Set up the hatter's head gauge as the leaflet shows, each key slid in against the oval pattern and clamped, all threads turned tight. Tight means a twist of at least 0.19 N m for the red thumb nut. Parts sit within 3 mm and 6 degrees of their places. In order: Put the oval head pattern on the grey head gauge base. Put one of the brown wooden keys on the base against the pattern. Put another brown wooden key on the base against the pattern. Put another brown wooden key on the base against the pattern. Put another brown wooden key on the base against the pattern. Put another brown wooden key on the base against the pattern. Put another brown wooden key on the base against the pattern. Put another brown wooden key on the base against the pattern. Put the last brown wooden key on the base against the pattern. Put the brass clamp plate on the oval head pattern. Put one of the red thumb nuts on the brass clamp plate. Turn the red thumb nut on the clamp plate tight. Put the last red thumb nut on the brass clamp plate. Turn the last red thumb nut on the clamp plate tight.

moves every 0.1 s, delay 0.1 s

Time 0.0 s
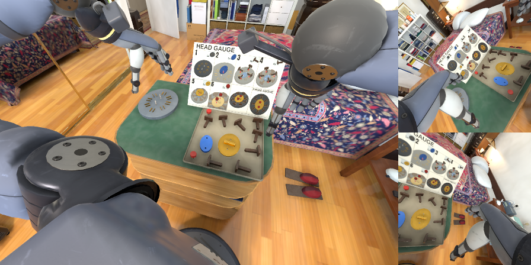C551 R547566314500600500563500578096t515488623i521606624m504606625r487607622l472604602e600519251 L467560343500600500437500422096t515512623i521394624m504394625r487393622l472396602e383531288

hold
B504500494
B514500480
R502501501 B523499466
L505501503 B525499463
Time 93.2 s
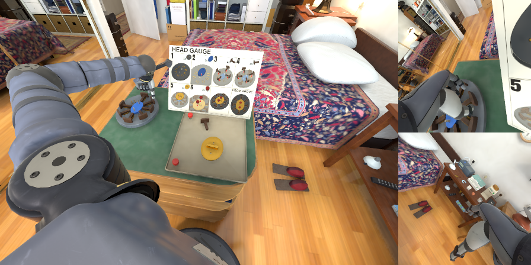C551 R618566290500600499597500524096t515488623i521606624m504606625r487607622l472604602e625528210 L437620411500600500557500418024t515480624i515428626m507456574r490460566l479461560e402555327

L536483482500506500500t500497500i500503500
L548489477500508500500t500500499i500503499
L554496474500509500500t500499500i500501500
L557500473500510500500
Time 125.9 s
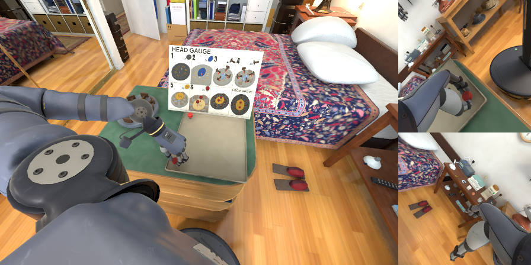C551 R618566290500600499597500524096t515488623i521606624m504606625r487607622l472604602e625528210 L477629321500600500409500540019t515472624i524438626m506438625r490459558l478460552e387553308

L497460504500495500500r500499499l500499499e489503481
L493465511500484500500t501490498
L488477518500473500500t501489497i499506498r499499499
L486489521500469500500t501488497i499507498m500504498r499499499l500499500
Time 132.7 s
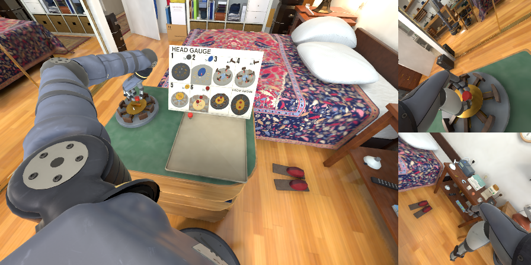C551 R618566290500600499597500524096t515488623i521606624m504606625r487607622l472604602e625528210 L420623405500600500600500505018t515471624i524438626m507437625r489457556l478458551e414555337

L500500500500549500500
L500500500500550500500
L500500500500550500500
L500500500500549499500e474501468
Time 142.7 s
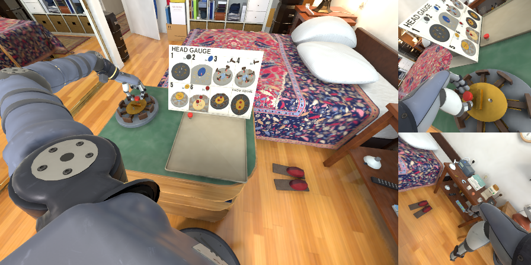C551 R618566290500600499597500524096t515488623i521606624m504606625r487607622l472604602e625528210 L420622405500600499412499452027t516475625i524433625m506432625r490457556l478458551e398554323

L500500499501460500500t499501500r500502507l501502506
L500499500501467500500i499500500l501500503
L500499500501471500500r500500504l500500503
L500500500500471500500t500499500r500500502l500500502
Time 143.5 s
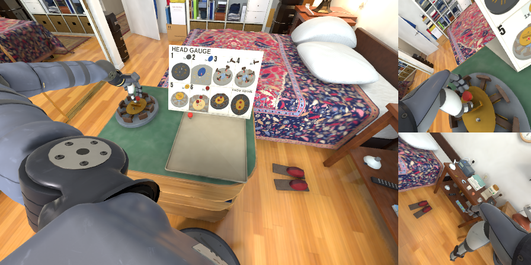C551 R618566290500600499597500524096t515488623i521606624m504606625r487607622l472604602e624528210 L420622405500600499492499400031t515476625i524431625m506430625r490460565l478461558e389546311

L500500501500462500500
L500500501500457500500
L500500501500453501500
L500499500500450501500
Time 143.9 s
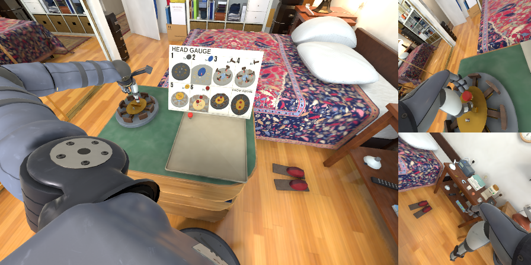C551 R618566290500600499597500524096t515488623i521606624m504606625r487607622l472604602e625528210 L420622405501600500548499413031t515476625i523431625m506430626r490459566l479460559e392548315

L500500500500449501500
L500500500499450501500
L500501500499450500500
L500501499499450500500e536516529
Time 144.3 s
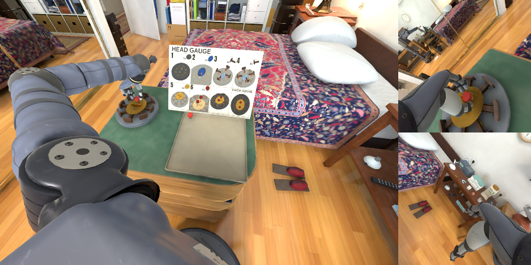C551 R618566290500600499597500524096t515488623i521606624m504606625r487607622l472604602e624528210 L420622405500600501595500469031t515476625i524431625m506430626r490459566l479460559e402557327

L501500499499450500500
L501499500499450500500
L501501499499452500500
L501500499499457500500
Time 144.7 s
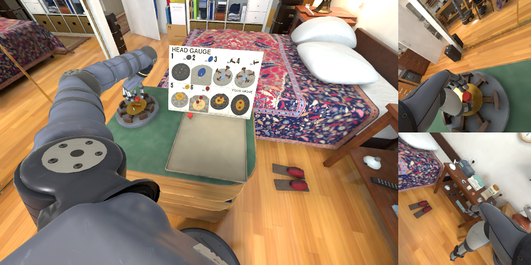C551 R618567290500600499597500524096t515488623i521606624m504606625r487607622l472604602e625528210 L420623405500600500590500543031t515476625i523431625m506430626r490459566l479460559e418564339

L501500499499474500500
hold
hold
hold
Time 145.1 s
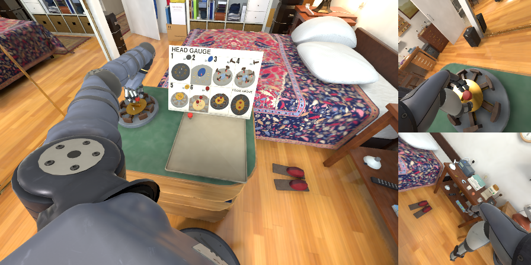C551 R618567290500600499597500524096t515488623i521606624m504606625r487607622l472604602e624528210 L420623405501600499572500569031t515476625i523431625m506430626r490459566l479460559e430566344

hold
hold
hold
L499500500
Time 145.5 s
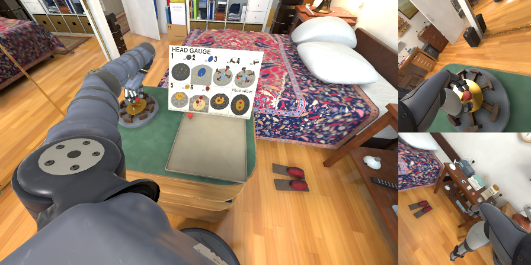C551 R618567290500600499597500524096t515488623i521606624m504606625r487607622l472604602e625528210 L420623405500600500572500569031t515476625i523431625m506430626r490459566l479460559e429566344

hold
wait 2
Lt500494500i500505500m500506500
L500500500500501500500
L500501500500502500500t500494500i500505500m500506500
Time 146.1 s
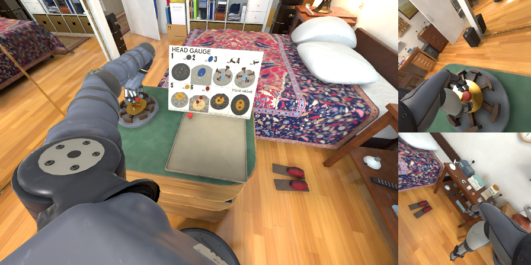C551 R618567290500600499597500524096t515488623i521606624m504606625r487607622l472604602e625528210 L420623405500600500572500569029t515475625i524432626m506431626r490459566l479460559e429566344

L500502500500503500500t500495500i500505500m500506500
L500501500500504500500t500500499i500506500m500501499
L500501500500505500500t500496498i500502499m500503498
L500502500500509500500t500490497i499503498m500505497r500500498l500500499
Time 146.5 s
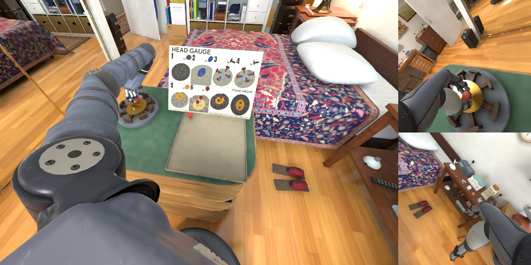C551 R618567290500600499597500524096t515488623i521606624m504606625r487607622l472604602e625528210 L420623405500600500575500566020t515471625i524437626m506436626r490459566l479460559e428566344

L500501500500515500500t501487497i499503498m500506498r500500497l500500497
L500500500500531500500i499505499
L499500500500546500500t500489497r500500497l501499498
L499500500501553500500r500500497l501499498
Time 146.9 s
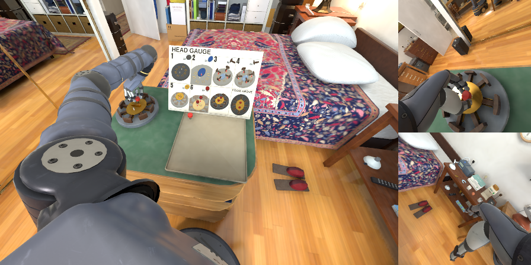C551 R618567290500600499597500524096t515488623i521606624m504606625r487607622l472604602e624528210 L420623405500600500590500543018t516470624i524436625m506436625r490460563l479460557e420565340

L499501500500554499500t500487496m500507497l501499498
L500501501500554499500t500485496i499506498r500500497l500500498
L499501501500554500500l500500498
L499501500500554500500r500499497l500500498
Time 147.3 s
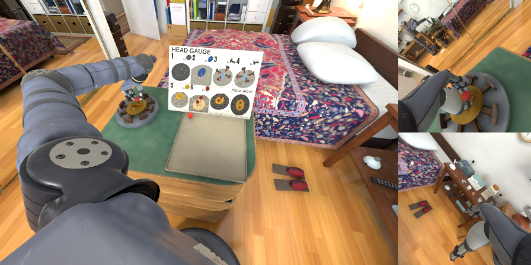C551 R618567290500600499597500524096t515488623i521606624m504606625r487607622l472604602e624528210 L420623405500600500593500464018t516470624i523437625m506437625r490460560l479459554e403558328

L499501500500554499500l500499498e474479470
L499501501500551499500r500499498l500499498
L499501500500548499500
L499501500500541499500e493485488
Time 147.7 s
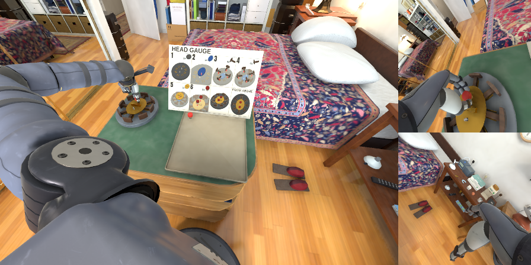C551 R618566290500600499597500524096t515488623i521606624m504606625r487607622l472604602e624528210 L420622405500600499539499408018t516470624i523437625m506437625r490459557l478459552e392548316

L499501501500533499500m499508498r500499499
L499501501501528499500
L499501501501526499500
L499501502500526500500
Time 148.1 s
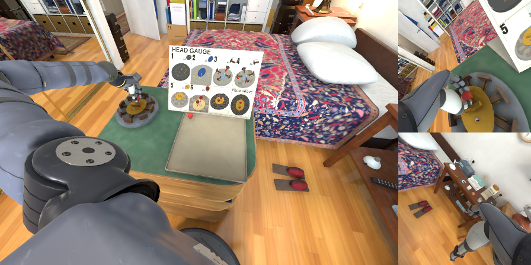C551 R618567290500600499597500524096t515488623i521606624m504606625r487607622l472604602e624528210 L420623405500600499486499401018t516469624i523437625m506437626r490458556l478458551e390544312

L499501502500526500500
L500501501500527499500
L500501501500527499500t498485496r500499499
L500501502499532500500
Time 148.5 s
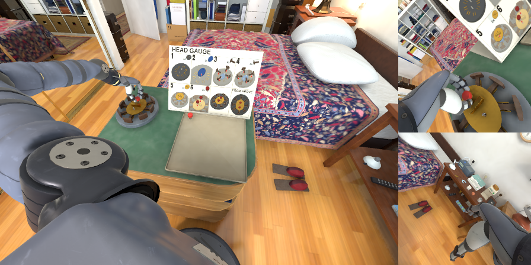C551 R618567290500600500597500524096t515488623i521606624m504606625r487607622l472604602e624528210 L420623405500600500448500414018t517470624i523437625m506437626r490458556l478458551e390547313

L500501502499538500500
L500500502500542499500
L500500502500542499500
L500501502500541500500t497485495
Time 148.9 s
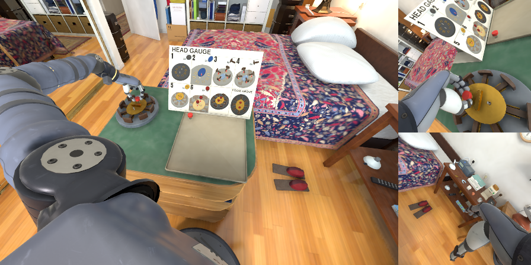C551 R618566290500600500597500524096t515488623i521606624m504606625r487607622l472604602e625528210 L420623405499600500411499453018t516470625i523437625m506437626r490457556l478458551e396553322

L501500501500533500500
L501500501499517500500
hold
hold
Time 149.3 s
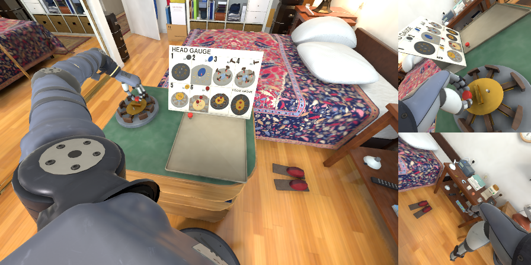C551 R618567290500600499597500524096t515488623i521606624m504606625r487607622l472604602e624528210 L419623405500600500400500497018t516470624i524437625m506437626r490457556l478458551e409560333

L501500501500500500500
Lt496486496i499507498m501507497
hold
Lt498492498i500504499m500504499
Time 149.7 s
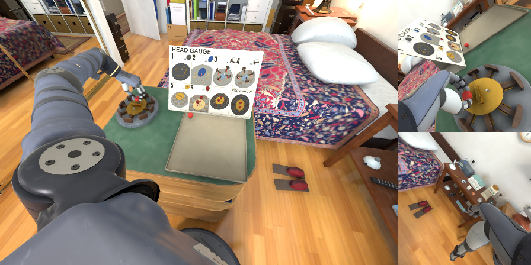C551 R618566290500600499597500524096t515488623i521606624m504606625r487607622l472604602e625528210 L420623405500600501400500498018t516470624i524437625m506437626r490457556l478458551e409560333

L500500501499499500500t500499500i499500500m499501500
L500499501499496500500t501501500i500498500m499499500
L501499501500491500500t500502500i500497500m499498500
L500499501500481500500t500503500i500496500m500496500
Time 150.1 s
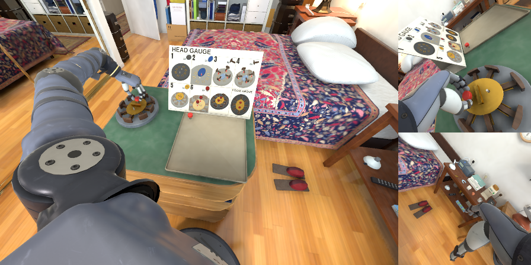C551 R618567290500600499597500524096t515488623i521606624m504606625r487607622l472604602e624528210 L420623405500600500400500496021t516471625i524436626m506436626r490457556l478458551e409560333

L500499500500466500500t499504499i500495500m500494500r500501502l500501501
L500499499500457499500r500502504l500501504
L500499499500456499500l500501503
L500499499500458500500m501500499r500501506l501501505
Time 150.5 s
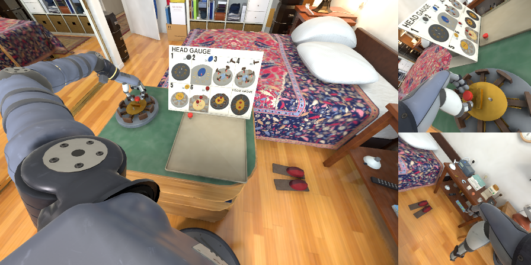C551 R618566290500600499597500524096t515488623i521606624m504606625r487607622l472604602e625528210 L420623405499600500412499453030t516475624i524431625m506431626r490458558l478459552e397553321

L501499500501464500500l500500503
L501499500501470500500l500500503
L500500500500472500500r500500502
L500500500500473500500r500500502l500500501
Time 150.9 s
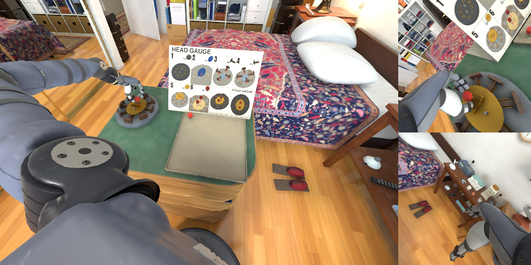C551 R618567290500600499597500524096t515488623i521606624m504606625r487607622l472604602e625528210 L420623405499600500449499414031t516476624i524430625m506431625r490459563l478460557e391546313

L500500500500473500500l501500501
L500500500500473500500r500501502l501501502
L500500500500474500500l500501501
L500500500500470500500l500501501e500509502
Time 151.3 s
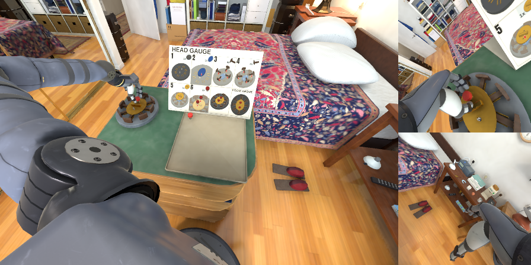C551 R618567290500600499597500524096t515488623i521606624m504606625r487607622l472604602e625528210 L420623405500600499487499401031t516476624i524430625m507431625r490460565l479460559e391542313

L500500501501462500500
L500499502501456500500
L500499501500452500500
L501500500500450501500
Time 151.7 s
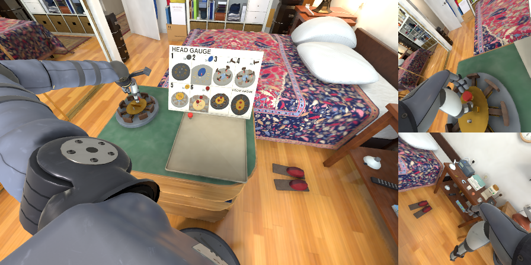C551 R618566290500600499597500524096t515488623i521606624m504606625r487607622l472604602e625528210 L420623405500600500540500408031t516476624i524430625m507431625r490460566l478461560e393546316

L500500500499450501500
L500500500499450500500
L500501500499449500500
L501501499499449501500e536522527
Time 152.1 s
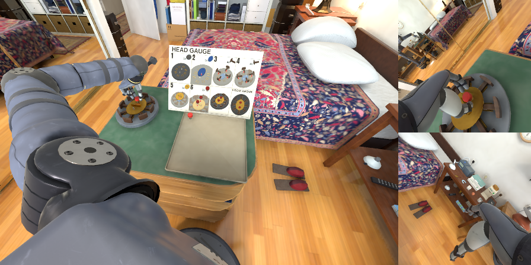C551 R618566290500600499597500524096t515488623i521606624m504606625r487607622l472604602e625528210 L420622405501600501592500460031t516476624i524430625m507431625r490460566l479461560e402557327

L501501499499450501500
L502499500499451500500
L501501499499453500500
L501501499499458500500e542502519
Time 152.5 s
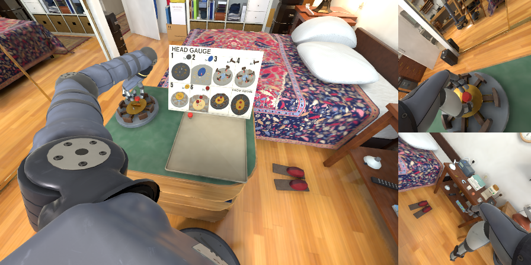C551 R618566290500600499597500524096t515488623i521606624m504606625r487607622l472604602e624528210 L419622405500600501594500535031t516476624i524430625m507431625r490460566l479461560e418566338

L501500499500474500500
L500498500500491500500
hold
hold
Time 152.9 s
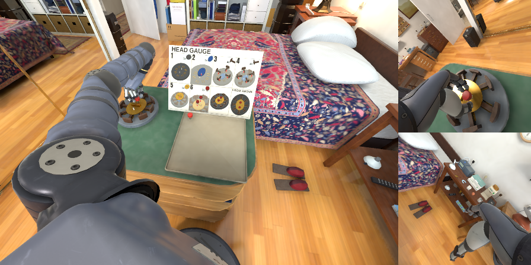C551 R618566290500600499597500524096t515488623i521606624m504606625r487607622l472604602e624528210 L420623405500600500572500569031t516476624i524430625m507431625r490460566l479461560e429566344

L500501500t499498500i500503500m500503500
L500501500500501500500t499496500i500505500m500504500
L500501500500502500500i500505500m500504500
L500501499500503500500t500497500i500505500m500504500
